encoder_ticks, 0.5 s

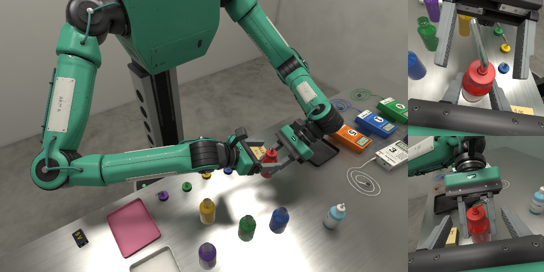R joints 38 38 -61 109 -101 28 -31, 552 5 148, 29 89 -35, 95 -30 2, 86. L joints 39 23 -45 88 -92 81 -66, 556 15 99, -24 -73 -64, -95 31 0, 43. Torso joints 712. Camera 834 -429 711, -57 42 -70, 61 79 -2
2483,2486,1359,3286,901,2372,1695,86,2492,2312,1537,3055,1005,2971,1295,43,712

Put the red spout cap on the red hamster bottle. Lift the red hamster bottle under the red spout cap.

2605,2450,1289,3294,726,2654,1897,86,2469,2303,1523,3008,995,2944,1238,33,712
